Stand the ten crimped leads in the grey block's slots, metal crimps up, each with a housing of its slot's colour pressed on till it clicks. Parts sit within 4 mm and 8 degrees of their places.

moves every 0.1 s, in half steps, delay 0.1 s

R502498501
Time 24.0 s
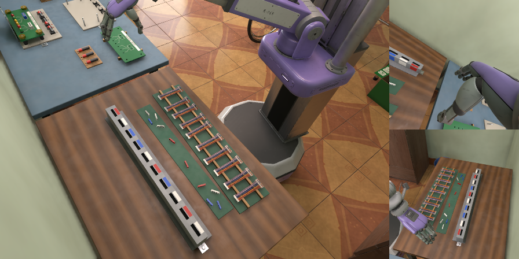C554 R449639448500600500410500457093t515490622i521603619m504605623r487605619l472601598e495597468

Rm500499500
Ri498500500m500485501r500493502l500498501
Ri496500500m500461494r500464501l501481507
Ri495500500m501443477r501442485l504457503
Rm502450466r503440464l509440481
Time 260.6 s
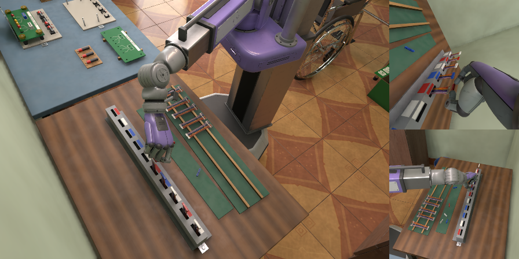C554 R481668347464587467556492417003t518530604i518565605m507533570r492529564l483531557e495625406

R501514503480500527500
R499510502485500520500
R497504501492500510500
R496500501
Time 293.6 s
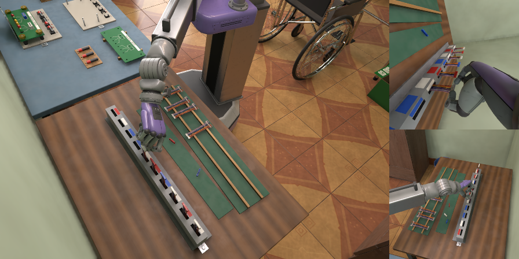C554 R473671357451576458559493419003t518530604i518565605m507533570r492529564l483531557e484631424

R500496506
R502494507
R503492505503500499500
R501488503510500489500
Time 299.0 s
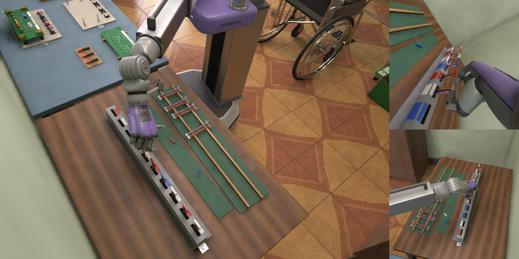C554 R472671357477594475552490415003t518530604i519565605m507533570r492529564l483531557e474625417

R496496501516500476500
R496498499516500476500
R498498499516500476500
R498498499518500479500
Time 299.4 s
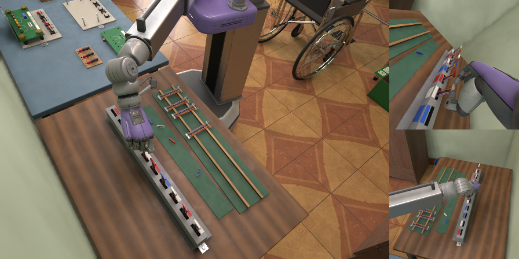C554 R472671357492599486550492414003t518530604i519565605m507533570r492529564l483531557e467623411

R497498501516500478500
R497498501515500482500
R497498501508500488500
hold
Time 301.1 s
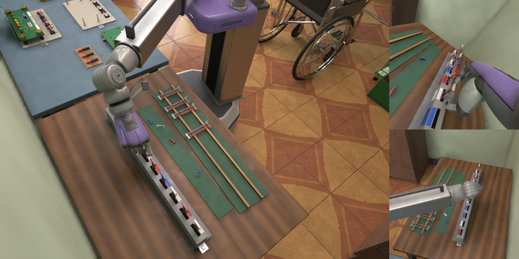C554 R472673357507600496549493413004t518530605i518564603m507533570r492529564l483531557e460625405

R499492504
R499486504
R499478504t501514493i502487494
R499474502t500512494i501489494
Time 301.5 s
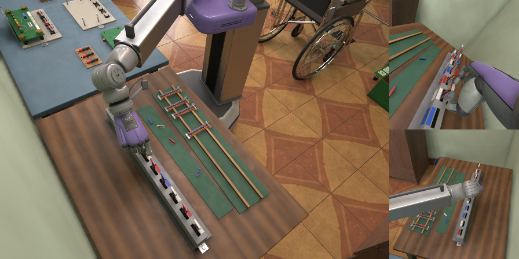C554 R472672357507600497549494413003t518530605i519564604m507533570r492529564l483531557e460624405

R499480502t500511495i501490495r500500498
Rt500509495i501491495
Rt500508496i501492496
Rt500507496i501493496
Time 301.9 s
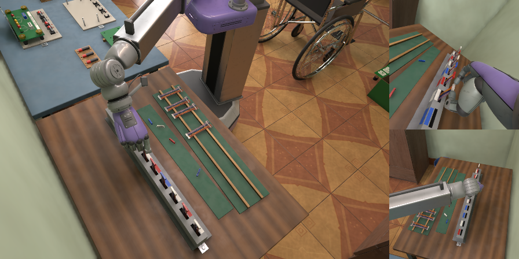C554 R472669357507600497549494413003t518530605i518564605m507533570r492529564l483531557e460621405

Ri501493497
R501502503t500506497i501494497
R503510503
R503516503
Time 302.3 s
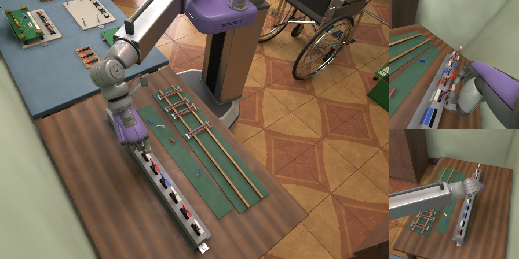C554 R472669357507600497549494413003t518530605i518564605m507533570r492528564l483531557e460621405

R501514503
R499508502t500503499i500497499r500500499
Rt501500500i500499500r500500499
Rt500499500i500501500r499500500
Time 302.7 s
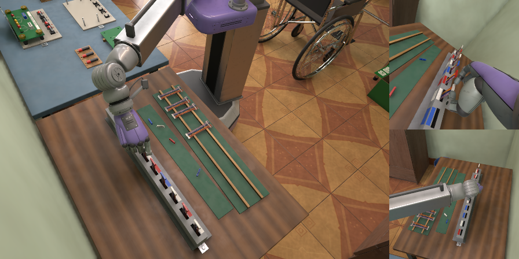C554 R472672357507600497549494413003t518530605i518564605m507533570r493528564l483531557e460624405

R501498503r499500500
Rt500498500i500502500r500500499
Ri500503500m500501508r500500504l500500506
Rt500499499m500502509r500501509l500500505
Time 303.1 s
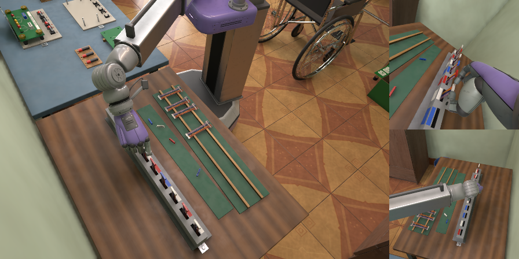C554 R472673357507600497549494413005t518529605i518565605m507533570r492528564l483531557e460624405

Rm500502509l500501509
Rm499503508r499501504l500501505
Rm499502507r499502505l500502507
Rm500501503r499501503l500501502
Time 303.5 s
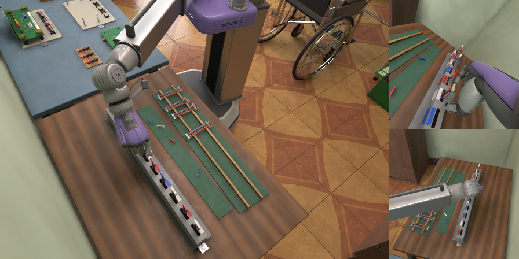C554 R472673357507600497549494413008t518528604i518568605m507535581r492529573l482531565e460624405

Rm500501502r500501503l500501502
Rm500500502l500501502
R501496503r500501501l500500503
R501488503
R503478505t500502500i500499500l500500502
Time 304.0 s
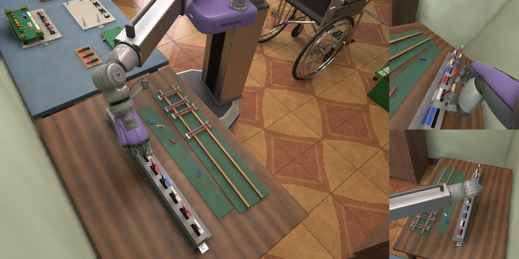C554 R472672357507600497549494413009t518528604i518568605m506536586r491531578l482532569e461624405

R513476513501498496500t500501500l500500501
R528482524504498493500t500502500i500498500m500500498r500499497l501500499
R545494536508496490500i500498500m500501500r500499500l500500501
R558502549510496489500m500500499r500499499l501500500
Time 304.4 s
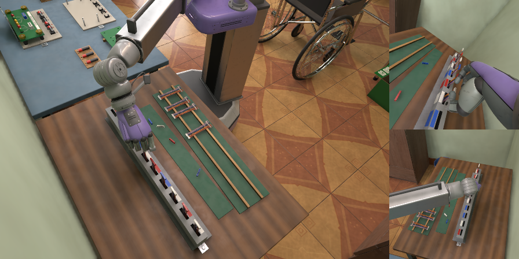C554 R476669360510600499550494414007t518529604i518567605m506536585r491531577l482532569e462621406

R569514559511494487500m500500501r500500501l500501501
R575522565513494487500i500498499r500500499
R579532566513494487500i500499500r500501500
R581536567513494487500
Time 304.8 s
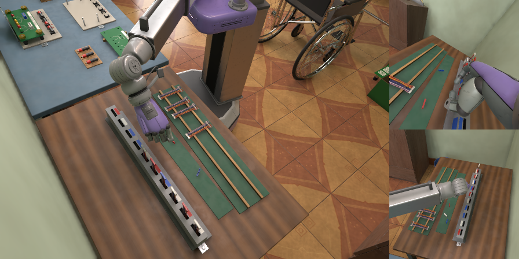C554 R489672371517598506553496415005t518530604i518565605m506536586r491531578l482532570e469624413

R577540566511494487500
R572542562511496487500
R564542555511496487500r500499500
R554540547510494489500
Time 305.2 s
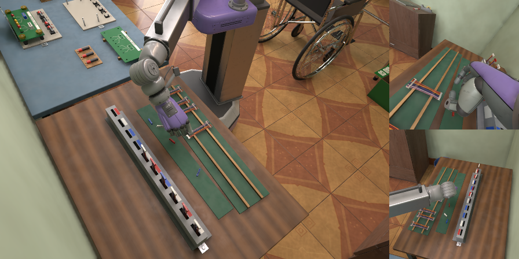C554 R504680383525596514555498417005t518530604i518565605m506536586r491532578l482533570e479631421

R544540538510494489500
R535536528510494489500r500500499
R523532520509496491500
R513526513509496492500
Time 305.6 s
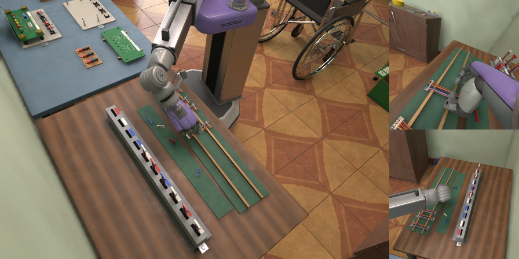C554 R513688390532592521558499419005t518530604i518565605m506536586r491531578l482533570e484639425

R504516506
R499506502
hold
R499498502
hold
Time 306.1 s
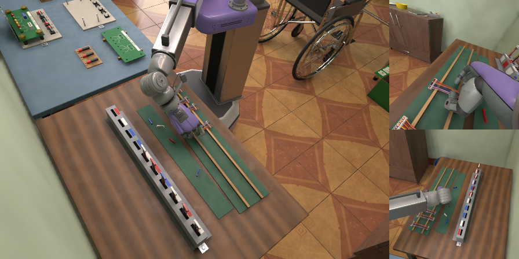C554 R514691391534591525559500419005t518530604i518565605m506536586r491531578l482533570e484643424

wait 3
R499498502501500498500
hold
hold
R501510503
R502522501
